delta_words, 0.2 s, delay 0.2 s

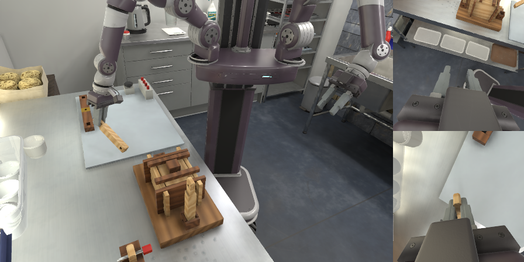R -352 536 794, -23 96 -14, 42 23 88, 14. L 451 400 717, -57 75 -34, -51 0 86, 36. Base. Camera 673, 2 58 81, 100 -4 0

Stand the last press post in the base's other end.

R right 51 up 32 near 29 tipnear 3 ccw 21 tipleft 13 close 13 L right 0 tipaway 0
